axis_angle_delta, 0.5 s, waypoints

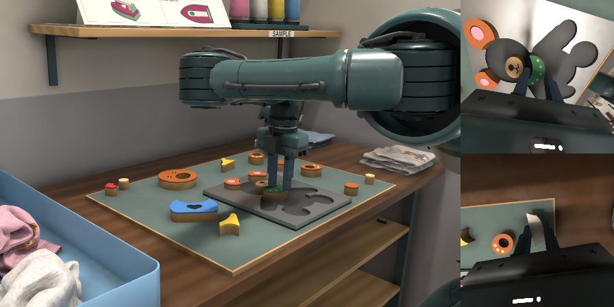R 653 -235 55, 28 4 -96, 13 -99 0, 24. L 398 37 52, 0 0 -100, -100 1 0, 30. Base. Camera -184 841 401, 65 -71 -28, -73 -68 3

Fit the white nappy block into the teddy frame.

right position: -7.4 6.2 1.9; rotation: 0.02 0.00 -1.00 22.4; gripper: 2.2
left position: 7.3 6.9 1.2; rotation: -0.03 -0.76 -0.65 4.6; gripper: 4.4
base: 0.0 0.0 0.0
